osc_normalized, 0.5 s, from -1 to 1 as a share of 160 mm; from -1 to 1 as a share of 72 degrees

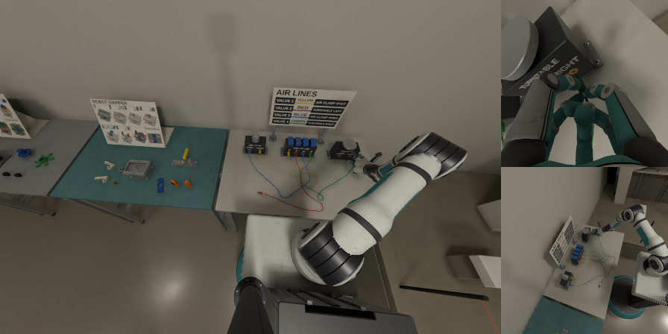R 621 -398 60, 72 1 -70, -70 0 -72, 27, tips 0 -23 145, 10 1 144, -10 -14 110, 13 -19 86, -11 0 144. Base. Camera 10 190 940, 51 5 -86, 9 -100 0

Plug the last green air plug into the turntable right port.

[0.065, 0.022, -0.043, 0.000, 0.000, 0.000, 0.64, 0.000, 0.000, 0.000, 0.000, 0.000, 0.000, 0.000, 0.000, 0.000, 0.000, 0.000, 0.000, 0.000, 0.000, 0.000, 0.000, 0.000, 0.000]
